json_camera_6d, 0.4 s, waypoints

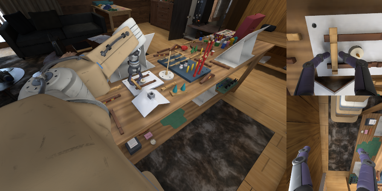R 382 187 141, 0 71 71, -57 -58 58, 126, tips 0 -74 146, 0 74 147. L -55 -89 800, 0 70 71, 83 -40 39, 22, tips 0 20 146, 0 -19 146. Base. Head 55 45. Camera 537, 0 -70 -71
{"right": {"position": [0.382, 0.187, 0.141], "rotation": [-0.820, 0.406, -0.404, -0.572, -0.581, 0.579], "gripper": 0.126, "thumb": [0.000, -0.074, 0.146], "index": [0.000, 0.074, 0.147]}, "left": {"position": [-0.055, -0.089, 0.800], "rotation": [-0.557, -0.593, 0.581, 0.830, -0.398, 0.390], "gripper": 0.022, "thumb": [0.000, 0.020, 0.146], "index": [0.000, -0.019, 0.146]}, "base": [0.000, 0.000, 0.000], "head": [0.961, 0.786]}

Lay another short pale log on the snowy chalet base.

{"right": {"position": [0.382, 0.187, 0.141], "rotation": [-0.820, 0.406, -0.403, -0.572, -0.581, 0.579], "gripper": 0.126, "thumb": [0.000, -0.074, 0.146], "index": [0.000, 0.074, 0.147]}, "left": {"position": [-0.054, -0.093, 0.795], "rotation": [-0.553, -0.595, 0.583, 0.833, -0.395, 0.388], "gripper": 0.029, "thumb": [0.000, 0.023, 0.146], "index": [0.000, -0.022, 0.146]}, "base": [0.000, 0.000, 0.000], "head": [0.960, 0.786]}
